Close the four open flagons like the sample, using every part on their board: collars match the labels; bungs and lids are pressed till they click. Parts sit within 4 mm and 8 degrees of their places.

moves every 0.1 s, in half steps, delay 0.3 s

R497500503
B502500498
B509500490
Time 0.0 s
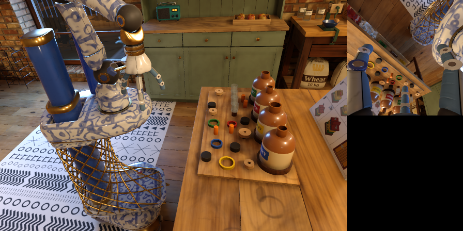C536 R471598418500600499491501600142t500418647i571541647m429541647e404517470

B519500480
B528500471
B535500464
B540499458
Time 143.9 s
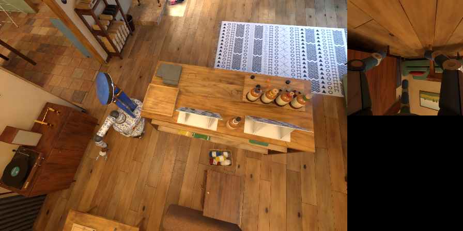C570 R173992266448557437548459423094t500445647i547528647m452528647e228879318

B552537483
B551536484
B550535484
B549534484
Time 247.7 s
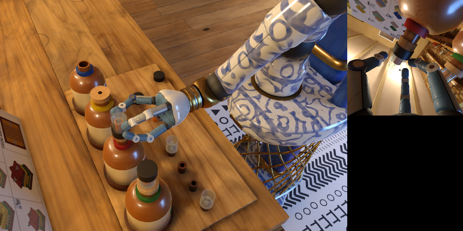C550 R479631349415500447553500415039t500449647i514508647m486508647e573559373

hold
Rt500510500i497498500m504498500
hold
Rt500510500i497498500m503498500
Rt500508500
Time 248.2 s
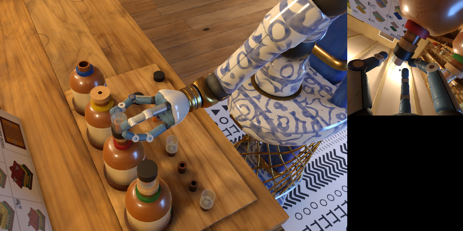C550 R479632350415500447553500415037t500451647i513508647m487508647e572559372

R504500502t500508500
Rt500509499m501499499
Rt500511498i499498499m501497498
Rt500512497i498497498m501495498
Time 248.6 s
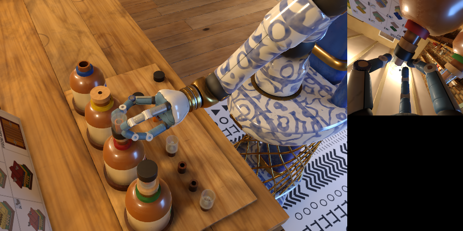C550 R479632350415500447553500415027t500461647i511507647m490507647e572559372

Ri498495498m501493498
Rt500512497i498493497
Ri498492497m503492497
hold
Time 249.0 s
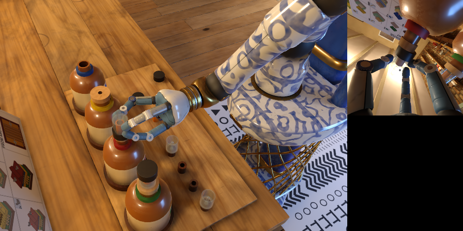C550 R479632350415500447553500415026t500464647i510508647m490508647e572559372

Rt500508499i501497500m501497500
Rt500509499i501496501m500496500
Ri501494501m500494500
Rt500512497i499493499m501493498
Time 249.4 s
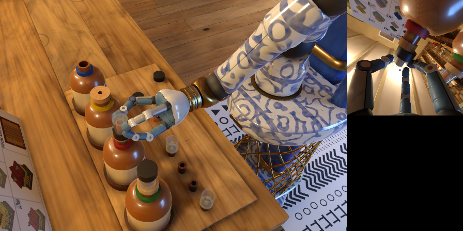C550 R479632350415500447553500415025t500463647i510508646m490508647e572559372

Ri498492498m503492498
Ri498492497m503492497
hold
hold
